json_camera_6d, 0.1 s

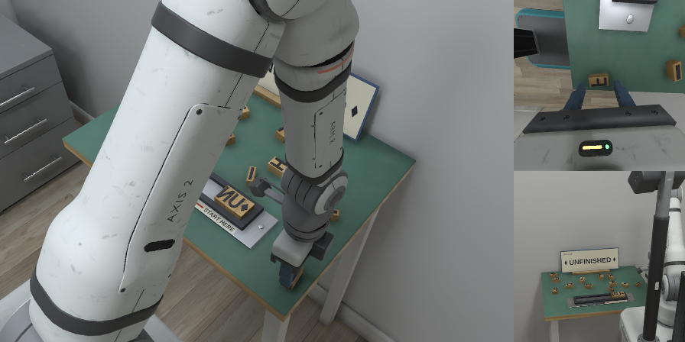R 65 160 791, -5 65 76, 53 -62 57, 54. Camera 745, 5 -66 -75
{"arm": {"position": [0.065, 0.160, 0.791], "rotation": [-0.844, -0.433, 0.316, 0.534, -0.622, 0.572], "gripper": 0.054}}

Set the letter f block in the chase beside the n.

{"arm": {"position": [0.065, 0.160, 0.791], "rotation": [-0.843, -0.433, 0.318, 0.535, -0.622, 0.572], "gripper": 0.054}}
